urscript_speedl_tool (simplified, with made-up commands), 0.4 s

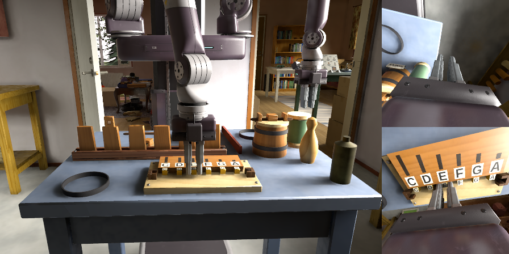R 5 263 570, 0 100 -3, 100 0 3, 14. L 416 189 940, 1 100 0, 100 -1 5, 16. Base. Camera 299, 0 28 96, 100 1 0

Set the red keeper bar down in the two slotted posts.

right: speedl(in_tool([-0.016, 0.001, -0.010, 0.00, 0.01, 0.00]), a=5)
right: rq_move(185)
left: speedl(in_tool([0.001, 0.001, 0.000, 0.00, 0.00, 0.00]), a=5)
left: rq_move(212)
set_base([-0.001, 0.000, 0.001])
